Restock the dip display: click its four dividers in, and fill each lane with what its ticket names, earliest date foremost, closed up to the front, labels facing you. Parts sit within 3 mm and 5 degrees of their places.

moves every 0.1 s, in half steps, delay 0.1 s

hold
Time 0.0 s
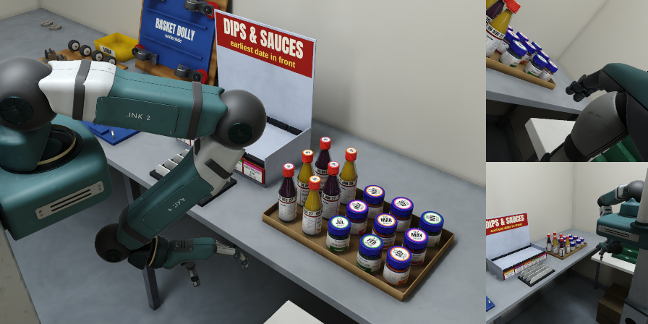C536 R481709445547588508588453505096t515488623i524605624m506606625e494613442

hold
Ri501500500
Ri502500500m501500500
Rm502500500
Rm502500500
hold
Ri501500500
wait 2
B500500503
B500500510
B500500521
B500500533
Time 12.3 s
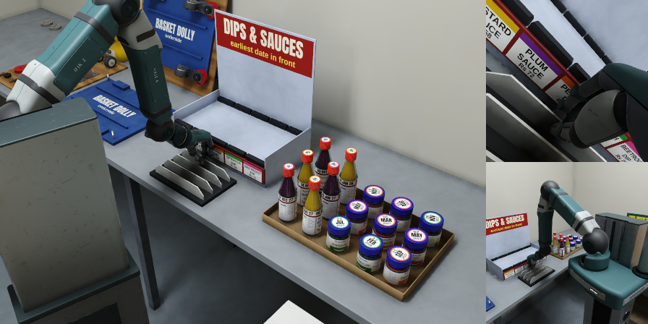C536 R463728575515598509566483573000t515540624i524554625m507553626e428594536

R501448502497498499500m499493497
R505428504484486496500i499496498
R511420507468472494500
R531428516455458492500
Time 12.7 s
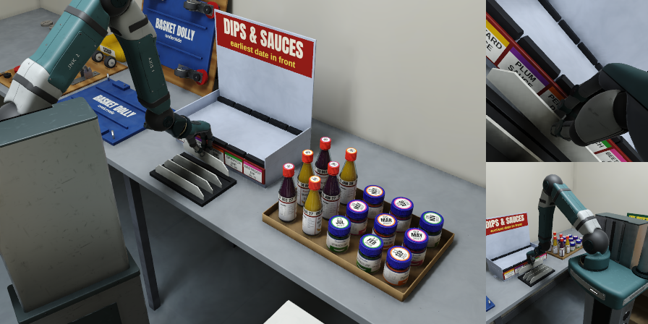C536 R464718575516599505563485576000t516540625i524554625m507553626e423585531

R548442522446448493500
R565458526443442495500
R572470529445438498500
R575482527449436501500
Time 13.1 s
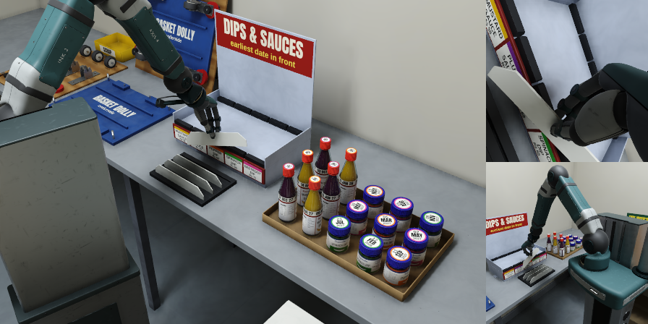C536 R474705579525594477531515594000t516540625i524554625m507553626e418579526

R577488526451434504500
R577494526456432508500
R577500526460432511500
R572506522466436514500
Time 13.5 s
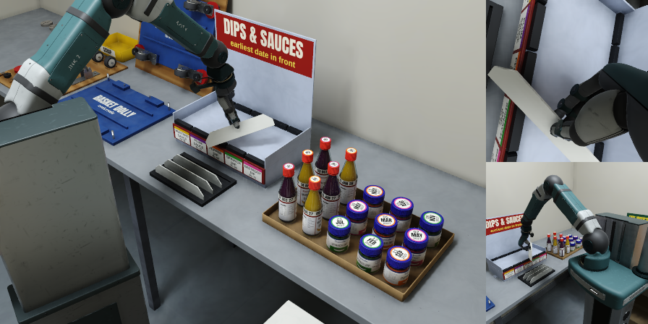C536 R490702584539583460484548586000t516540625i524554625m507553626e427590533

R561510516473442514500
R545514512481454511500
R530516507487466510500
R514512503494482506500
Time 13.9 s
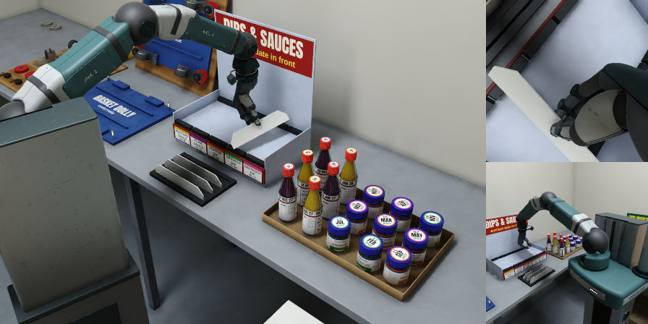C536 R504704588547579462447560560000t516540625i524554625m507553626e436609539

R505504501
hold
hold
R501508506496490505500
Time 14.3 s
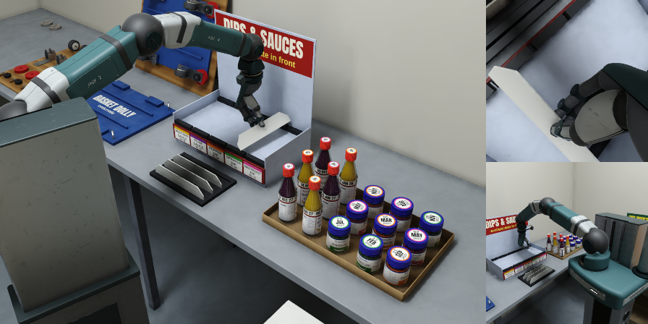C536 R506705588548579463441561553000t516540625i524554625m507553626e438614540

R505516511492480510500
R504520507492484507500
R503518501
R501512497500500500500
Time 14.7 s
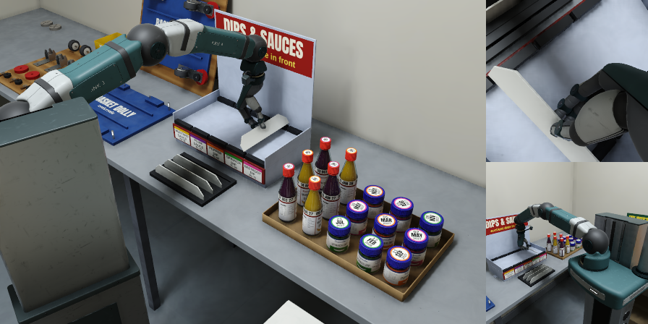C536 R506708590548580465434560545000t516540625i524555625m507552626e439622542

R502508499
hold
R500502500
hold
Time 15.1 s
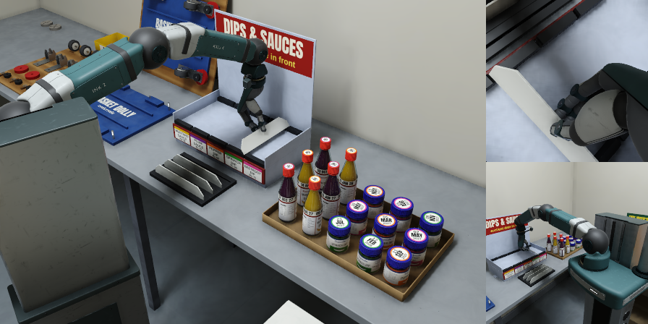C536 R507710590548580464433560545000t516540625i524555625m507552626e440623542

hold
Rt500508497i499497499m499496498
R502500499500502500500t500503499i500499500m500498499
R503500498500504500500t500499500i500501500m500501500
R504500495500506500500t500497500i500503500m500503500
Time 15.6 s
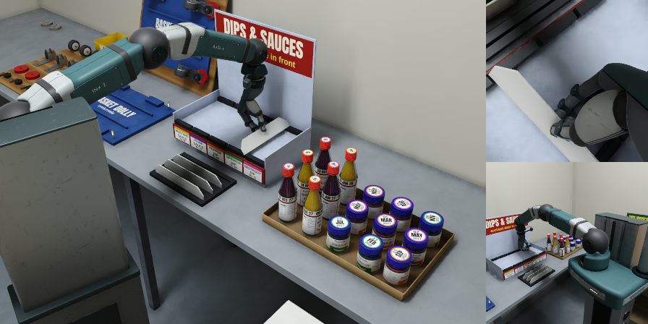C536 R507710589548580464434560545000t516540625i524555625m507553626e440624542

R508500493502508499500t500495500i500505500m500505500
R511498491502510499500t500493499i500507500m500509499
R511498491502512499500t499495499i500503500m500506499
R509500492502512499500t499498500
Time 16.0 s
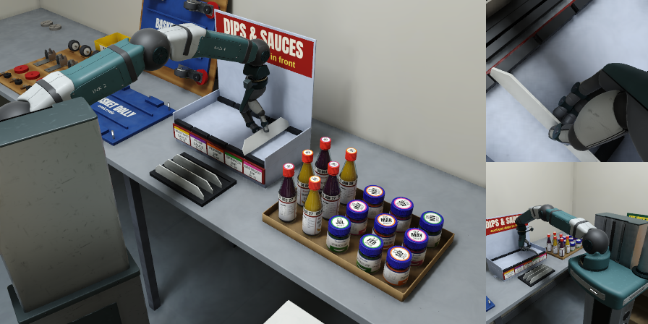C536 R508710588546580462437560549010t516534625i524560625m507558626e441624541

R508500493500510500500
R509498495500508500500m500499500
R507498496502506499500
R505500497502504499500
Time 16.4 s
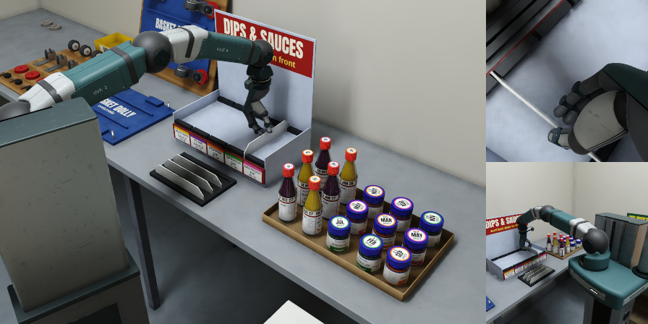C536 R510710586544580459441560554014t515532625i524561625m507561625e442625540

hold
hold
R500498500
hold
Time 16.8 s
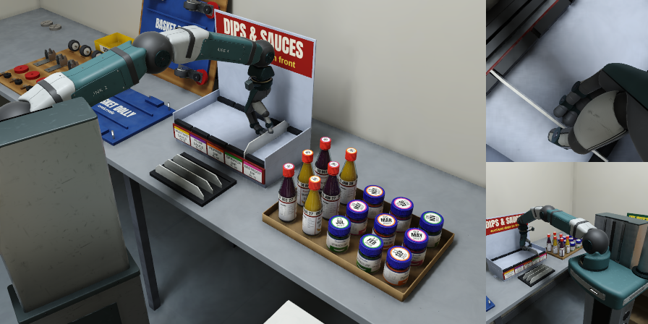C536 R511710586543580458443560555014t515532625i524561625m507561625e442625540

hold
hold
hold
hold
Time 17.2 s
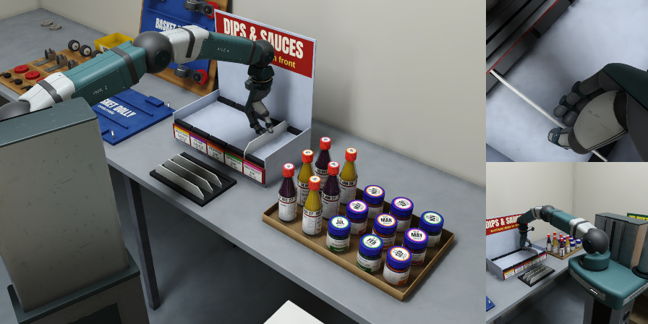C536 R511710586543580458442560555014t515532625i524561625m507561625e442625540

hold
R500484500
R500470500
R502464496500502500500
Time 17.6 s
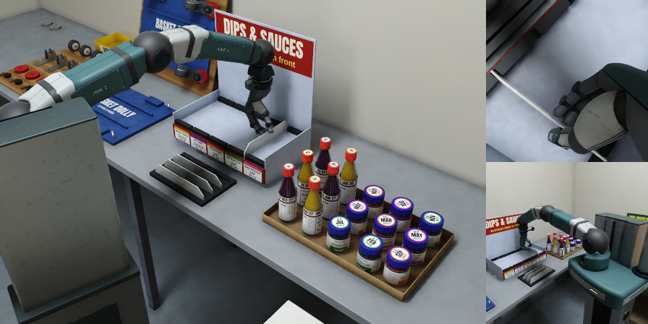C536 R511709586543580458442560555014t515532625i524561625m507561625e442625540

R505470492
R512484488500504500500
R515500486
R511512491
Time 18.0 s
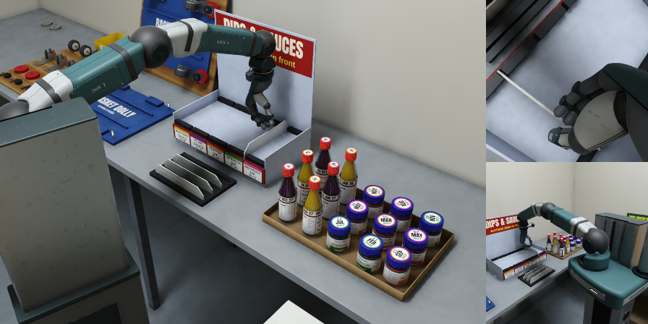C536 R512703585543580458443560556014t515532625i524561625m507561625e442622539

R503516498
R500520500
R500524500
R499526498
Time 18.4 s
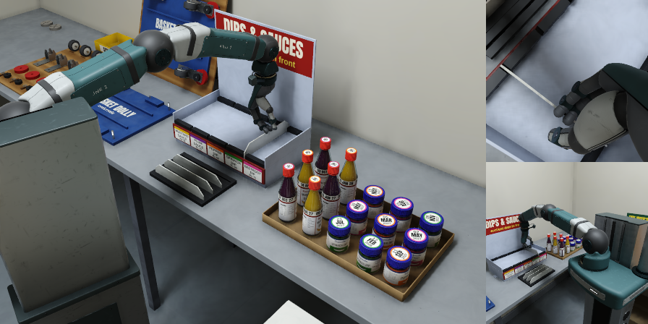C536 R514706584543580457444560557012t515532625i524560625m507559624e443624538

R500530500i501504502m500505503
R502530499i501507503m500507504
R502530496i502511504m500511505
Ri502514505m500514506
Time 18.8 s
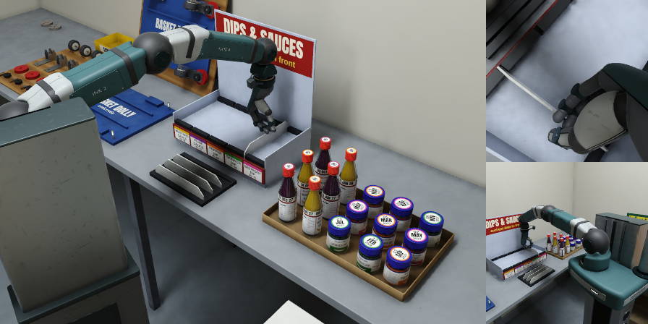C536 R513708584543580458444560557005t515532625i522552622m506552621e443625539

Ri503516505m501516507
Ri503518505m501518507
Ri503520505m501520508
R507524496t500499500i504523505m501523508
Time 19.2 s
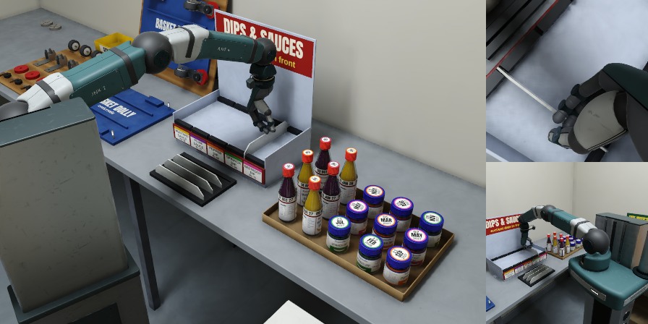C536 R512708584543580458444560557005t515532625i522552623m506552621e443625539

R507504496i504524505m501524508
R501482495498504501500i504524505m501524508
R474476492502524496500i503521503m500521506
R442474489511544491500m500515503
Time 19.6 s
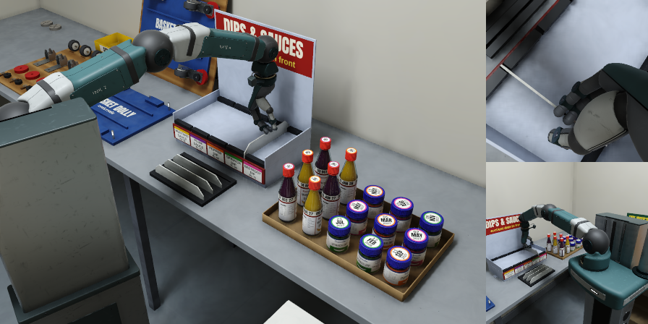C536 R514705583542580457445560558018t515532625i524565627m506565627e443623538

R410478482516560488500i502508500m500508501
R397486473522570486500i499489499m500492498
R392498469526576489500i498485498m500485496
R389504467530576491500i498487498m500486496
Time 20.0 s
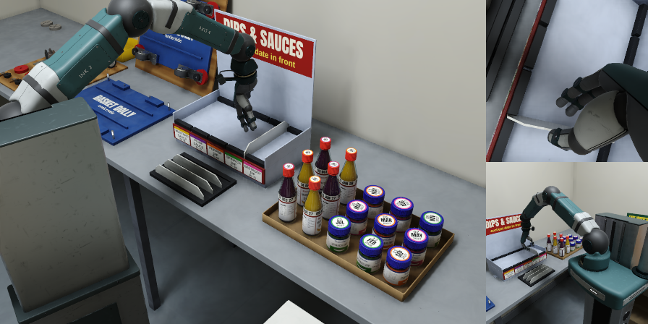C536 R497701579530582452479555580029t515531625i526575627m506576629e432597533

R387514468533576496500
R389522467535576500500
R399534468536570502500
R412544471537564503500
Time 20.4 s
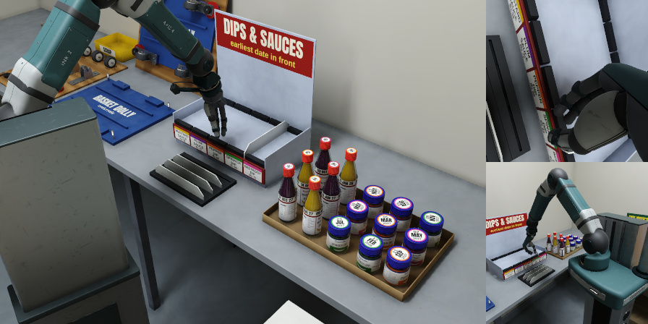C536 R473704573509592462530534589016t515531625i524562626m506562626e420580525

R436550480531554505500
R464550487525542506500
R484536493516526504500
R495516499
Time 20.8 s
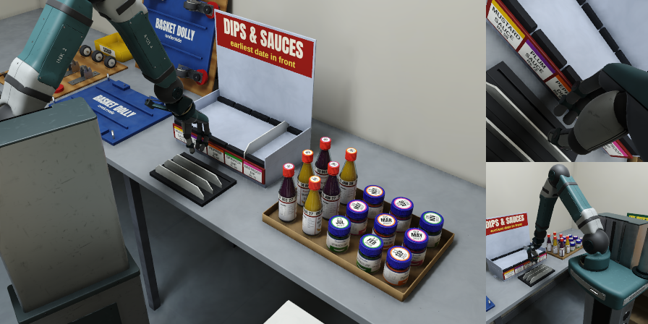C536 R459714568495599484563516576016t515532625i524562626m506562625e418578525

hold
hold
R500530500
R500558500
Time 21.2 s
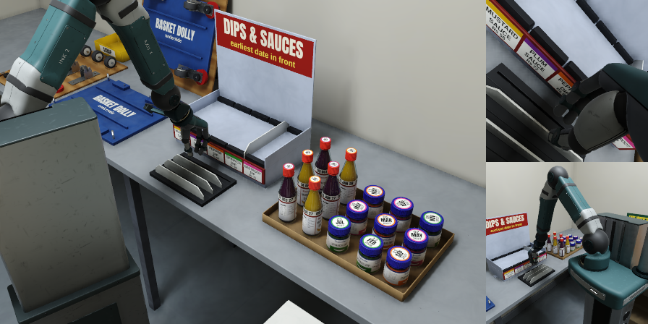C536 R458716568494599487567514573016t515532625i524562626m506562625e419579526

R501560502
R501544502
R499522498
R499508498
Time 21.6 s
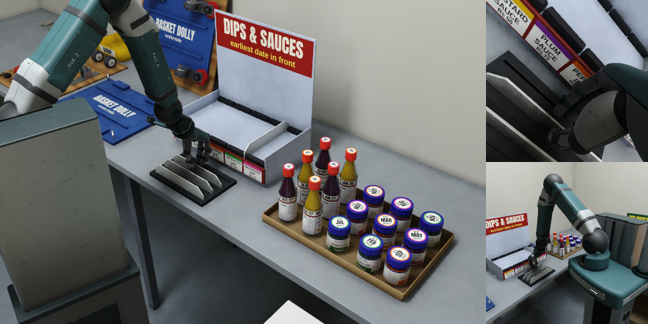C536 R458727569494599487566514573016t515532625i524562626m506562625e424587532

hold
hold
Rt500505500i500494500m500495500
hold
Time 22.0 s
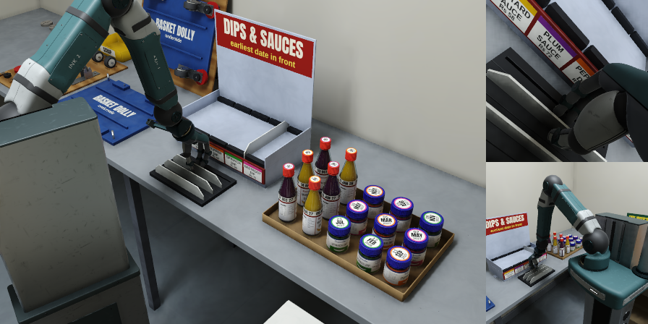C536 R458728568494599487566514573015t515532625i524562626m506562625e425588532

Rt500506500i499494500m500494500
Rt500506500i499494500m500494500
Rt500505500i500494500m500494500
Rt500504499i500496499m500497499
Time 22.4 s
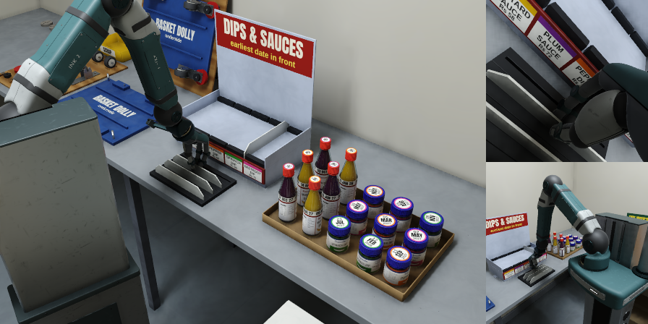C536 R458728568494599487566514573001t515538625i524555626m506555626e425588532

R500500500t500505498
Rt501510496i499497498m500497498
R500494500t501512496i498495498m499496498
R500470500t501510496m499496497
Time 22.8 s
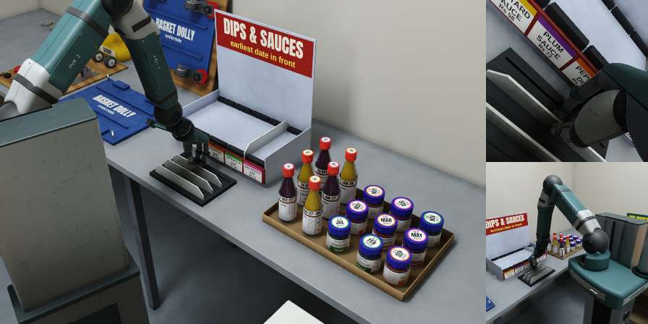C536 R458728569494599487566514573000t515540624i524554626m507554626e425588532

R501440502497496499500
R504414507486476497500
R511400519474454495500
R530404538465436496500
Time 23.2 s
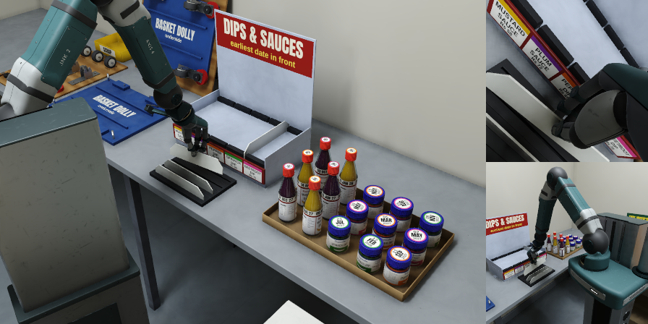C536 R459714569497598480557518580000t515540624i524554626m506554625e419580527

R549420557462426495500
R564442571461420498500
R572464576463418501500
R577484580466418502500
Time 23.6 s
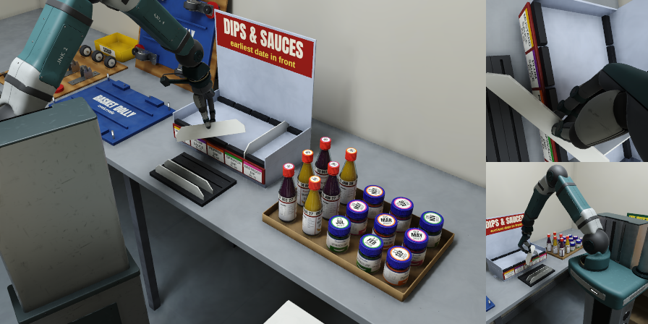C536 R471698581518589458509541591000t515540624i523554626m506554625e416578527

R577500577470418504500
R570516570475424506500
R561530559481432507500
R543538540485444507500
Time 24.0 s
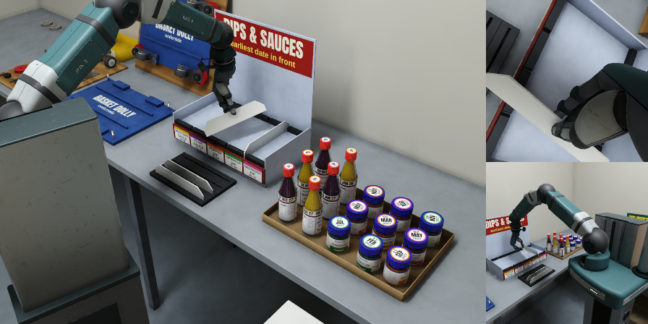C536 R487699596540581457459558570000t515540624i523554626m506554625e426597540

R523538523490458506500
R511522510495478503500
R504508502500492500500
hold
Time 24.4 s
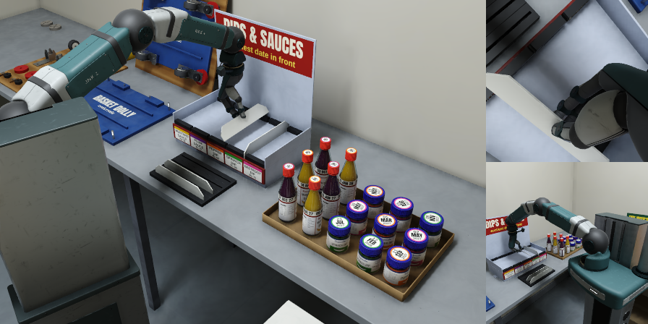C536 R492705601547580462441560553000t515540624i523554626m506554625e431614547

Ri499494497
R500500500500502500500
R504508507497504502500
R506518510496504505500
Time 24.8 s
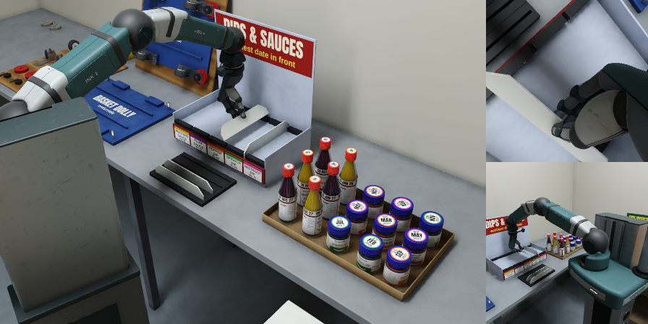C536 R492706601547580462441560554000t515540624i524553625m506554625e431614546

R507522508
R504518502498502501500
R501512497
R501508497
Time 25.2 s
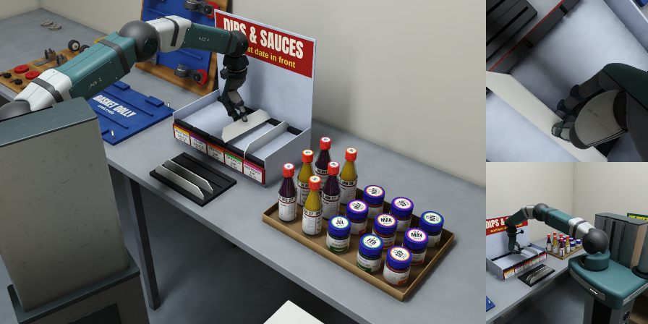C536 R493710602544580459441560553000t515540624i524553625m506554625e433622548

R502504499
hold
hold
R500500500t501506498i499495498m500497499
Rt500502500i500498500m500499500
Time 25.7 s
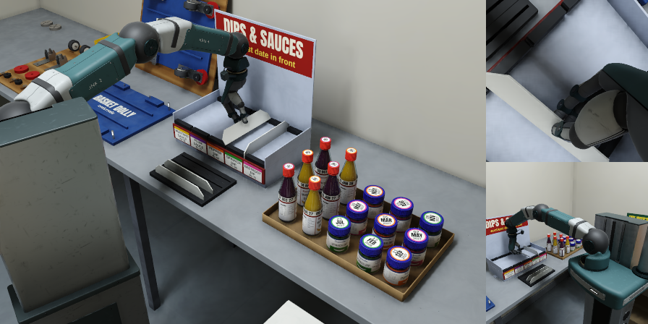C536 R493711602544580459441560553000t515540624i524554625m506554625e433622548

R502500496t500499500i500501500m500501500
R504500495500502500500t500497500i500503500m500503500
R508498493t500496500i500505500m500505500
R509500492500502500500i500504500m500504500
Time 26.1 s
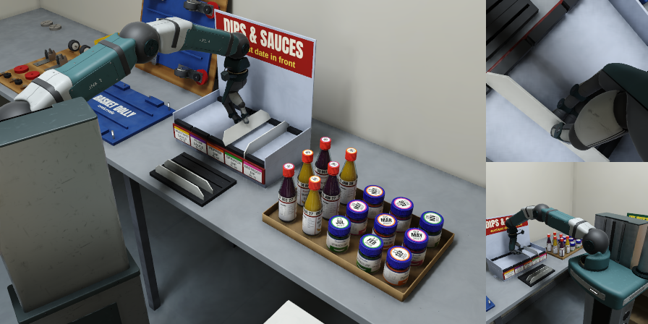C536 R494711601544580459441560554003t515538624i524556625m506556625e433622548

R509498492500502500500t500498500
R509498492500504500500i500502500
R509498492
R508500493
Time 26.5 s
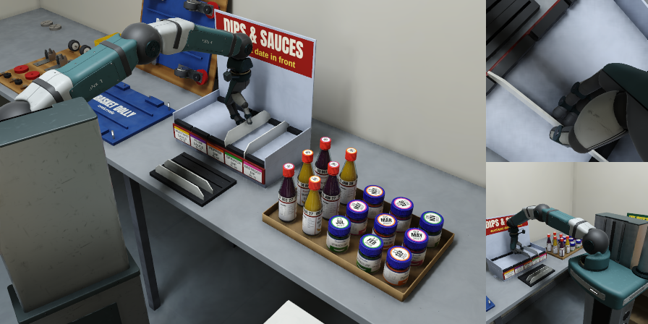C536 R496710600543580458442560555010t515535624i524560625m506559625e434623547

R506500494t500499500m500501500
R504500495500502500500
Rt500498500
hold
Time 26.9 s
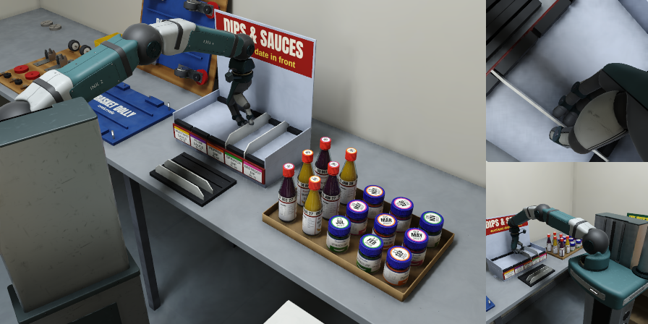C536 R497710598543580458443560556011t515534624i524560625m506560625e435623546

hold
hold
R500482500
R500466500
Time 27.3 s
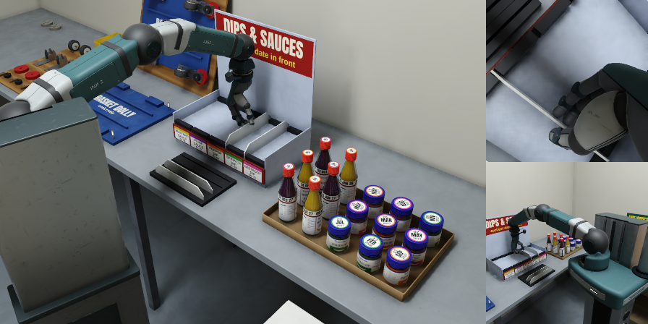C536 R497710598543580458443560556012t515533624i524560625m506560625e435623546

R502462499
R504470495
R511484491500502500500
R513500487500504500500
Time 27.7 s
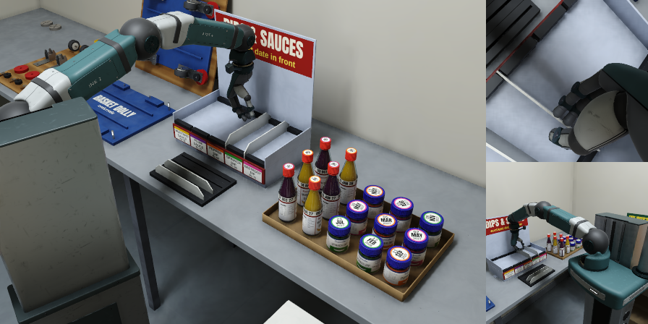C536 R498703598543580458443560556012t515533624i524560625m506560625e435619546

R509512492
R503518498
R500522500
R500522500
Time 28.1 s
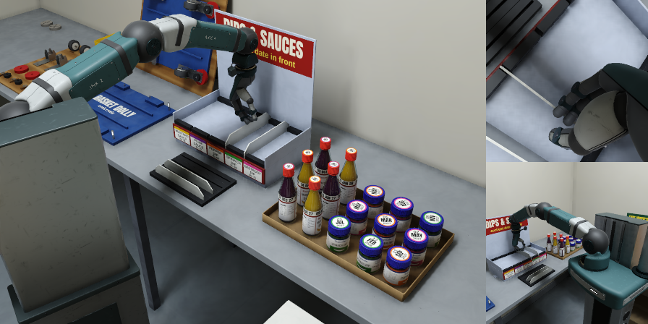C536 R499706597542580457444560557012t515533624i524560625m506560625e436621545

R500524500i500502500m500502501
R502528499i500505501m501505502
R502530499i501508502m501507503
R505528497i501511504m501510505
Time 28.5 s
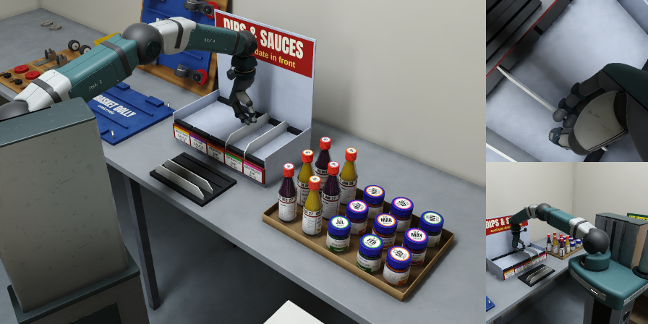C536 R499708597543580458444560557005t515533624i523553622m506553621e436622545

R505528497i501514505m501513507
Ri502516505m501515507
R507526496i502518505m502517507
Ri502520506m502519508
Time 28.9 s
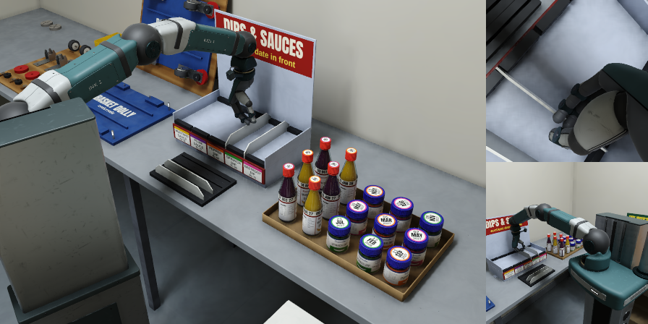C536 R498708597543580458444560557004t515533624i522552622m506552621e436622546

R507522496t500499500i503522505m502522508
R507502496i503524505m502523508
R500482493500504500500i503524504m502523507
R477474481504524495500i502520503m501520506
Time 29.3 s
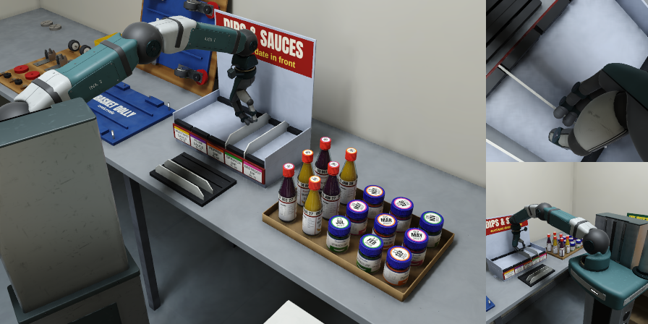C536 R500706596543580458444560557015t515532624i523562625m507562626e436621545

R448474464511546491500
R425478445517562490500i501500500m500505501
R413486434523570488500i499487499m499491498
R406498431527574491500i499485498m499486496
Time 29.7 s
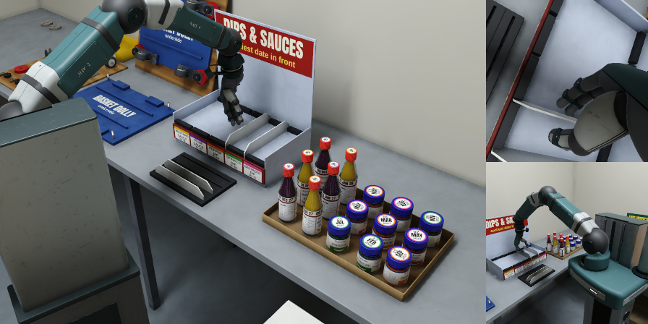C536 R488701588532582452473556578029t515532624i525575628m508577630e430600539

R405506429529576494500m499487496
R405514429531576497500
R407524428535576500500m500497499
R415534433534570503500
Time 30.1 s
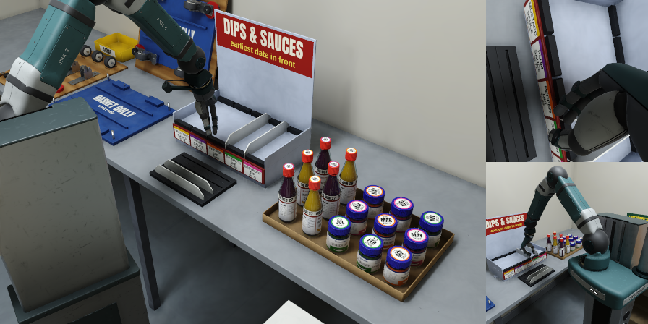C536 R467703573511591461524536590016t515532624i524563626m506563626e418579527

R426544440533564504500
R450550456530554503500
R472552473524542504500
R487536489514524503500
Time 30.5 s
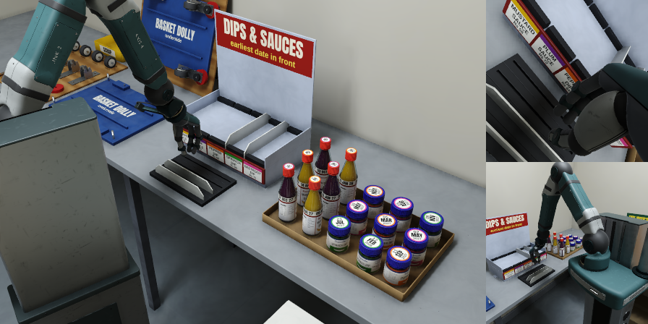C536 R453712562496598482561516577015t515532624i524562626m507562626e414574522

R495514496
hold
R500500500500500500500
hold
